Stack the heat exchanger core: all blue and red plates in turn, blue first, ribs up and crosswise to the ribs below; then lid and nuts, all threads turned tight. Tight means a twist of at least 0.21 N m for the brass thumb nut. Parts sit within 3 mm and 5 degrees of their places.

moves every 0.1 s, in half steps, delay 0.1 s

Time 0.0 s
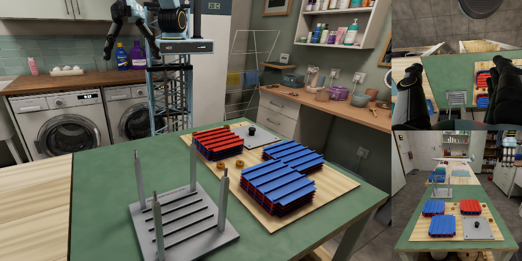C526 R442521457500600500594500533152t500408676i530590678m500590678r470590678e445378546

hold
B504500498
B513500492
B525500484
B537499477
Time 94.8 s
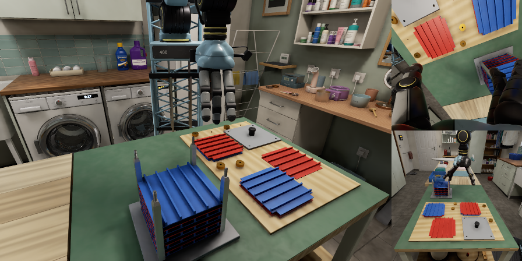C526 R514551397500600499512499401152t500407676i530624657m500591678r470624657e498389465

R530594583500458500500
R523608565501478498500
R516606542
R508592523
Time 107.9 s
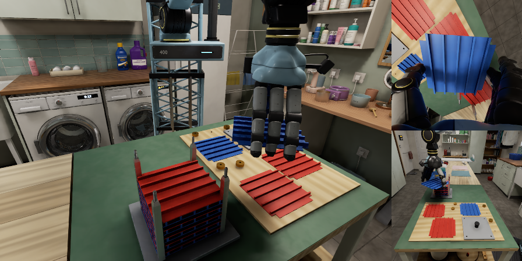C526 R539549355500600499473499404144t500415676i530599675m500582678r470604672e515412446

R396488465500578500500
R392496467500576500500i500498501
R386500465500564500500
R383504462499546502500
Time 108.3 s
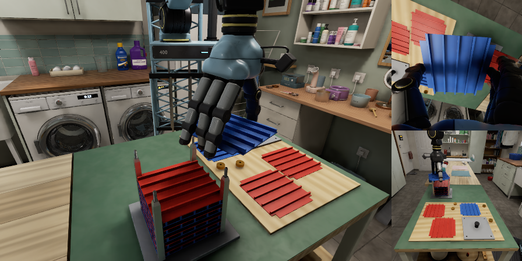C526 R516546347501600500423500436144t500415676i530597676m500582678r470601674e510413444

R394510465499524502500
R415518473
R445524483
R474526491
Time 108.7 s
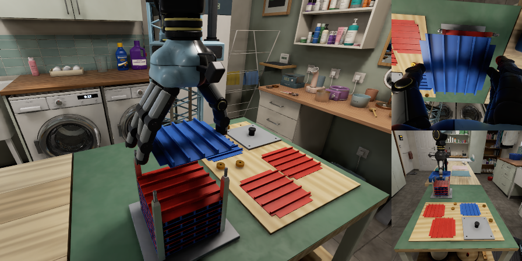C526 R494548340500600500411500454144t500415676i530596676m500582678r470601674e501417438

R492518497
R500508500
hold
hold
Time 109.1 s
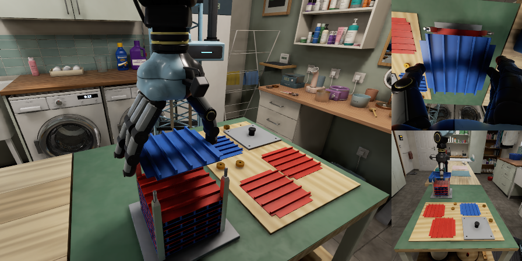C526 R490552339500600500411500454144t500415676i530596676m500582678r470601674e500420436

hold
hold
R503510490
R508522479
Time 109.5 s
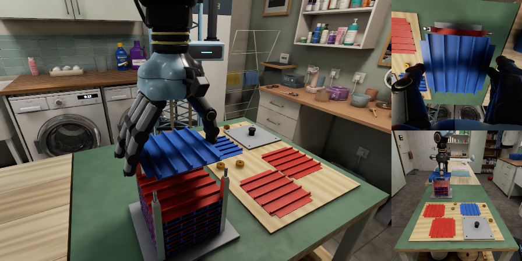C526 R491552339500600499411500454144t500415676i530596676m500582678r470601674e500420436

R508534483
R504544495
R500550500500502500500
R500554500
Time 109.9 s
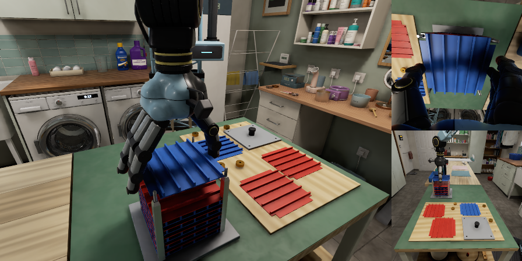C526 R492560336500600500411500454144t500415676i530596676m500582678r470601674e500426432

R501550498
R499540502
R499522502
hold
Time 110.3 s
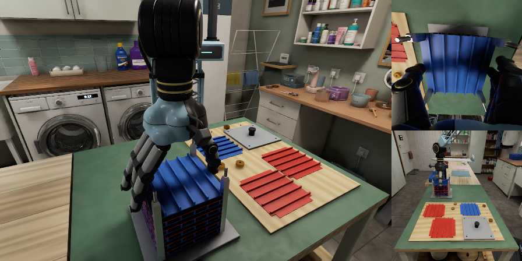C526 R492570336500600500411500455144t500415676i530596676m500582678r470601674e500432428

R500502500
hold
hold
hold
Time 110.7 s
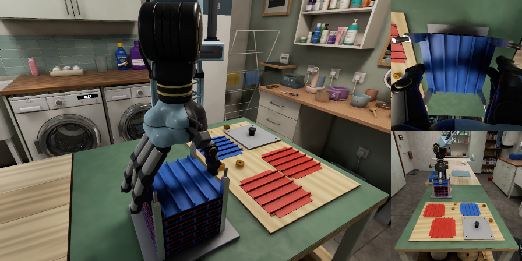C526 R492571336500600500411500455144t500414676i530596676m500582678r470601674e500433428

R499500502t500507502m500490502
R499498502t500499500m500500501
Rm500501500
R500494500
R500484500t500499500m500500501
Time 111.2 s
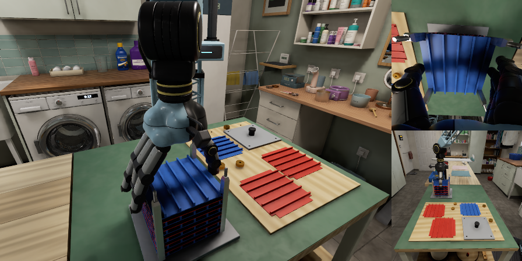C526 R492571336500600500411500455148t500413676i530596676m500584678r470601674e500432428

R500474500m500501500
R500472500t500495500i500504498m500505500r500503498
R500476500i500516491m500506500r500513492
R500486500i500517490r500514491
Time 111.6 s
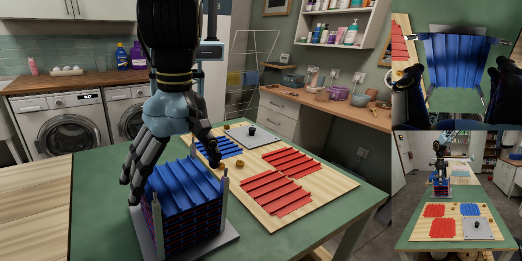C526 R492566336500600500411500455152t500409675i530598675m500588678r470602673e500430430

Ri500516490r500512491
Ri500514490r500506495
Ri500511491r500507495
R500496500t500503501i500507494m500498500r500512490
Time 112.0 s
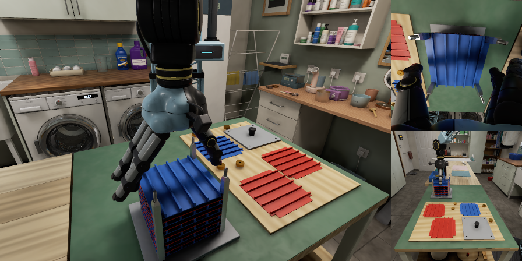C526 R492564336500600500411500455152t500407675i530619662m500591678r470613667e500429430

R500478500t500506501m500495500
R502456501t500509500m500492499
R508434506500498500500t500510499i500502498m500491499
R519426512500494500500t500510499m500490499
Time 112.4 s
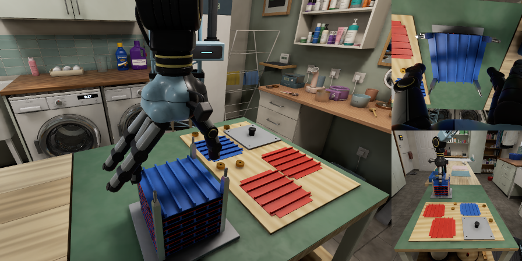C526 R492558336500600500411500455144t500415677i530624658m500583678r470624657e500426432

R539438524500488500500t500508500m500490500
R558456536500482500500t500507500m500490500
R569472542502474501500t500506500m500489500
R570482543502468501500t500506499m500489500
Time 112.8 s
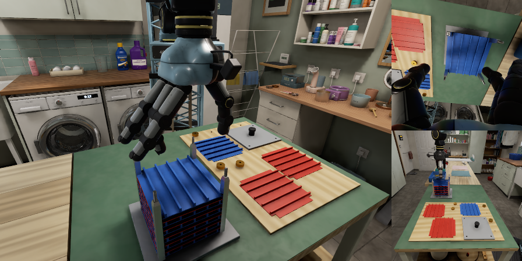C526 R502546342500600499416499445122t500425676i530622659m500570678r470625657e503416439

R572492544502462501500t500507499m500489500
R572494544501460498500t500508500m500489500
R574498545501460498500t500508500m500489500
R574500545500462500500t500509500m500489500
